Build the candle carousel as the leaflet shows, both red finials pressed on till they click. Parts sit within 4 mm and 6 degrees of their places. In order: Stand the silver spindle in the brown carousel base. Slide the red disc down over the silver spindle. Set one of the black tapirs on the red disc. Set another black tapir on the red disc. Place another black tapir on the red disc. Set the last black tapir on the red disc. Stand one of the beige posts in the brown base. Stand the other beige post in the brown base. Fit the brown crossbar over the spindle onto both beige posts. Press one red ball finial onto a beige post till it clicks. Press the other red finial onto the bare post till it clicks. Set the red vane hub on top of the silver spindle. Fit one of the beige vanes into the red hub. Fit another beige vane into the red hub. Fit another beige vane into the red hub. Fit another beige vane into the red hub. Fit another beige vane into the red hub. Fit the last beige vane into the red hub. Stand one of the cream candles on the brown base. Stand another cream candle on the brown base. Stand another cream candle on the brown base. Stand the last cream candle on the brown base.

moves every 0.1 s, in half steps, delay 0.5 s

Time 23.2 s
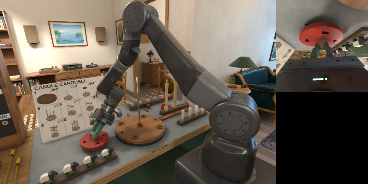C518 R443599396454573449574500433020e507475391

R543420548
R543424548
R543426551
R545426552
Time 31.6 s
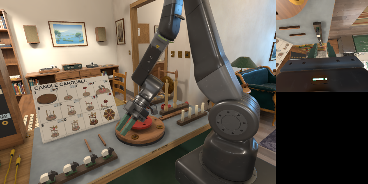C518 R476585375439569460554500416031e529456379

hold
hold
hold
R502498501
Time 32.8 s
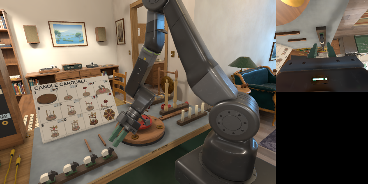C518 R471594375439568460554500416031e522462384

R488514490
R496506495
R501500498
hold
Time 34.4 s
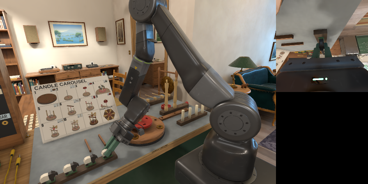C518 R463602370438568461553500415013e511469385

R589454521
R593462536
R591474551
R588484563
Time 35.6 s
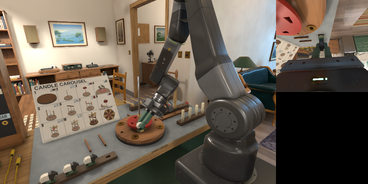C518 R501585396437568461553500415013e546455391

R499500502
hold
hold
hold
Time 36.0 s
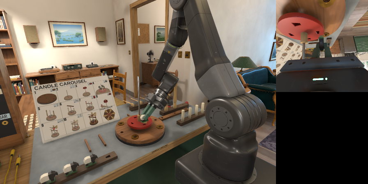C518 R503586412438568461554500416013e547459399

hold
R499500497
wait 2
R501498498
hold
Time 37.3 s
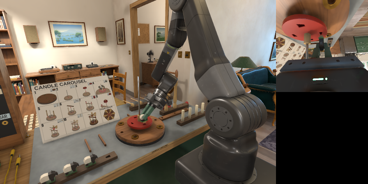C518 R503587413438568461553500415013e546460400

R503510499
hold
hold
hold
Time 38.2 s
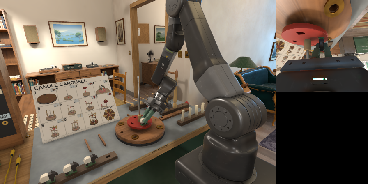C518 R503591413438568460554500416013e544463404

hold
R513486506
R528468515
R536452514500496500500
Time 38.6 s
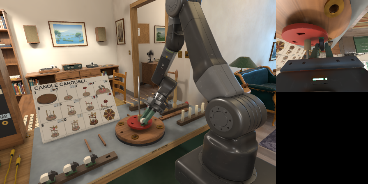C518 R503592413438568460554500416025e544463404

R537442502500492500500
R528434475501484498500
R516428441501474498500
R500430417501462498500
R491438406501454498500
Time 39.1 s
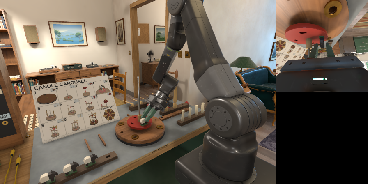C518 R507587415438568460554500416025e549460401

R482450406501446498500
R477460412500442500500
R476470423502440501500
R475478432503440499503
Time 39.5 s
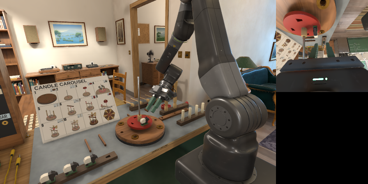C518 R512572407446569452567500426025e553451385

R472484440501440498500
R472488447500440500500
R472494454502440501500
R472496458502440501504
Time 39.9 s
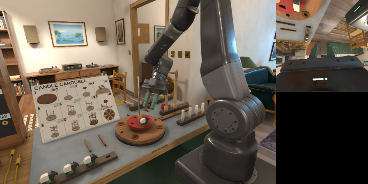C518 R508562388470570435591500459025e550448372

R469500464502440501500
R468504468502440501500
R468508472502440501500
R465510478503440502500
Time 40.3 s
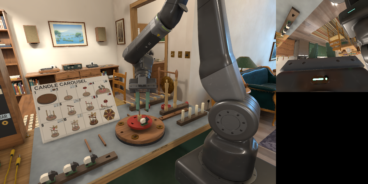C518 R501559375503571430600500504025e541449368

R461514483502438504500
R459516486501438503503
R457520489501440503500
R454524494501440503500
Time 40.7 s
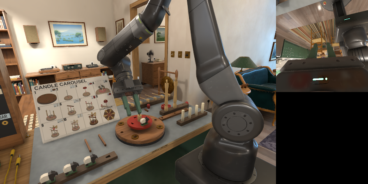C518 R494559367534573440587500549029e528453363

R452526498501438503500
R450530501502438504500
R443536504501440506500
R436542507500440504500
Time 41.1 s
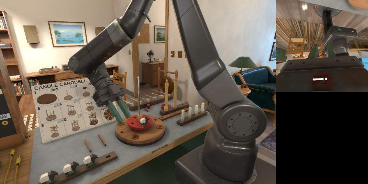C518 R485563364556574463555500583029e515459357

R428552509501440503500
R420560506501440503500
R422566496500446504500
R428568483500456504500
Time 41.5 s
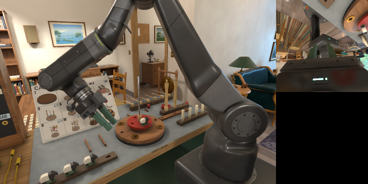C518 R473569363565576493511500599032e503467348

R447558471499468502500
R470542465499478502500
R488522474
R499506490501498503500
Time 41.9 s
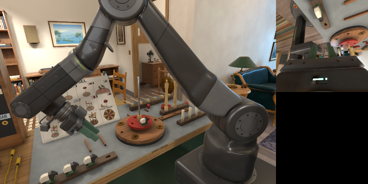C518 R456581365560577522466500594032e490479340

hold
R502500501
hold
R510510506
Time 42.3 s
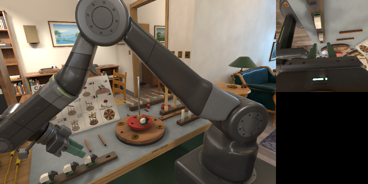C518 R446593358553577534446500584032e484488333

R521524516
R525532521
R526534519
R522528514
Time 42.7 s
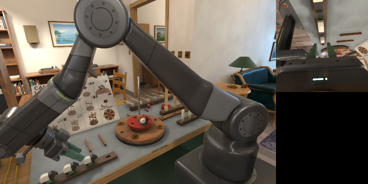C518 R445593358553578534446500584032e484488333

R516520508498500499468
R511510505
hold
hold
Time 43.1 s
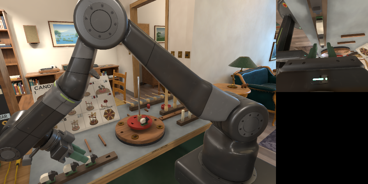C518 R449599361553578534446500584032e483489335

hold
hold
hold
R502490501
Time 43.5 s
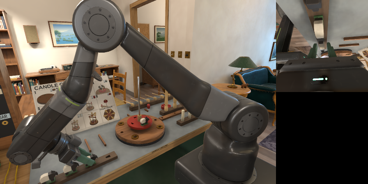C518 R452603363553578534446501584032e483489336

R502478501
R505470503499504502500
R510464511500506500500
R524462529500514500500
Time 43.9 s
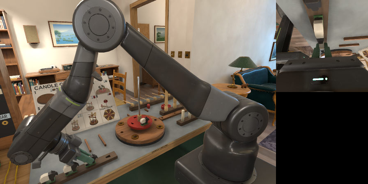C518 R452603363553578534446501584014e483489336

R541460552500526500500
R553464569500540500500
R557472574501550498500
R554480568501556498500
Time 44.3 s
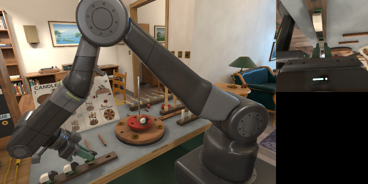C518 R453597364554578532448501585014e485486337

R549484557500560500500
R543488551500562500500
R540490549500562500500
R538492548500560500500
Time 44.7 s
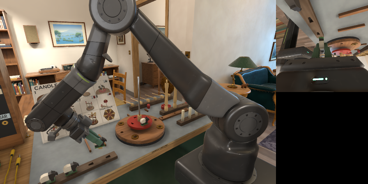C518 R463590377561578516474501597014e490479350

R538492548500560500500
R538492552500560500500
R539494558500560500500
R542496569500556500500
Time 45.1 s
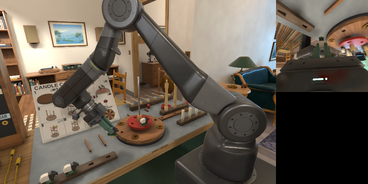C518 R473587390561578487521501598014e495476366

R545498578500550500500
R542502569500540500500
R536504549501526498500
R523502527501512498500
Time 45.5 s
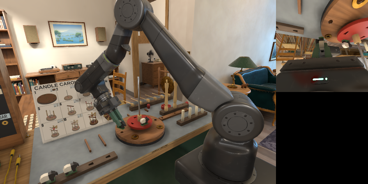C518 R481586401549578460562501578014e502475382

hold
hold
R499502497503500502500
R499506497505500503500
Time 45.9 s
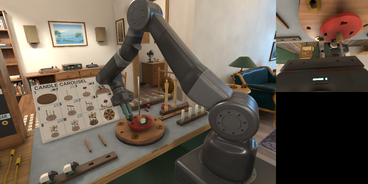C518 R489587416535577447583500555014e510476395

R500508496
R502508497
R501510498
R503512499
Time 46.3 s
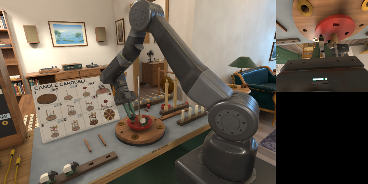C518 R490587417534578447584500554014e510475396

R503514499
R503514499
R501508498
hold
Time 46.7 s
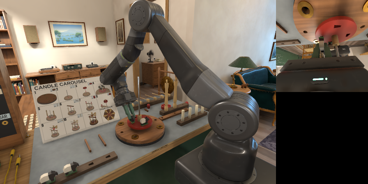C518 R490589417533579448584500554014e510476396

hold
R503500499502500501511
hold
R501500498500500500500
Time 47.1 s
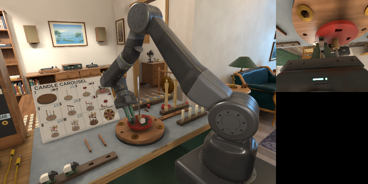C518 R490592417533579448584500554014e509477397

hold
R503498499
hold
R498488506
R489470517
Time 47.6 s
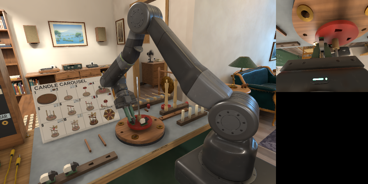C518 R490592417533579449584500554023e509477397

R484460518500502500500
R484462506500506500500
R477470476498514499500
R462476440497526501500
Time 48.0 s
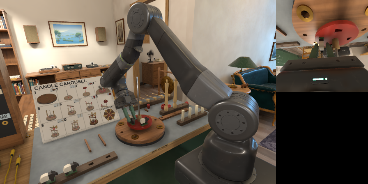C518 R490592417533579448584500554025e509477397

R450484414496538500503
R446496406494550498500
R445506411494560498504
R448510422493564500500
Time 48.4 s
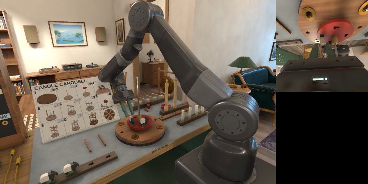C518 R486584419532579447586500551025e510475395

R450512430494564501500
R454514435494564501500
R456516439493562503503
R455518441492562505500
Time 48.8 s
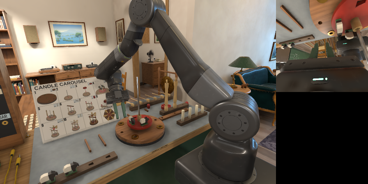C518 R474582401514577437598500522025e511470388

R453520437495564504500
R450522433495564504500
R448524425497558505500
R447526419497552505500
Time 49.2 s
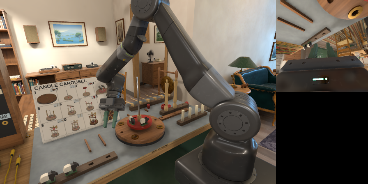C518 R463585386483574435597500474032e514466384

R456522424498540503500
R466514441499526502500
R479506463499514502500
R491502485
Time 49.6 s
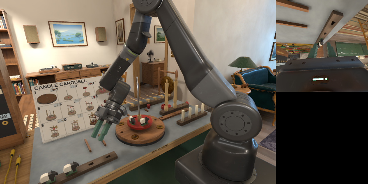C518 R452590371453570447575500434032e513464376

hold
hold
hold
hold
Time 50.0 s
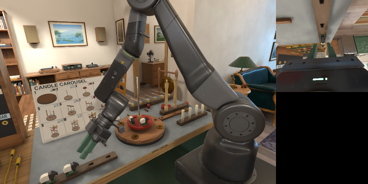C518 R442594357439569460555500417032e508465368

hold
R504498500
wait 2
R502498501
hold
